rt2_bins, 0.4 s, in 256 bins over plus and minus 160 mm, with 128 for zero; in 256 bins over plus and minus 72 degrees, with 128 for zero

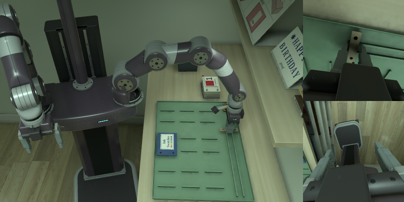R 327 -123 309, 0 0 -100, 0 -100 0, 94. L 153 641 30, 0 -1 -100, 97 -23 0, 28. Base. Camera 1040 132 1122, -72 12 -69, 18 98 -3

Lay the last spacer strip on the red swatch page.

0 128 128 128 128 128 128 0 128 128 126 128 128 128 179 128 128 128
